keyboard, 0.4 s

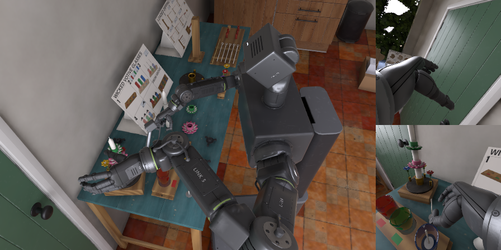R -167 1103 839, -3 80 -60, -100 0 6, 12, tips 14 22 90, 14 57 92, 6 37 63, -8 34 55, -18 33 50. L -253 616 368, -92 26 30, 36 21 91, 81, tips 13 10 103, 18 -89 104, 3 -89 105, -11 -90 102, -24 -88 86. Base. Camera 2066, -4 78 62, 100 5 0

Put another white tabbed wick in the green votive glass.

R> a23 f42 s8 e2
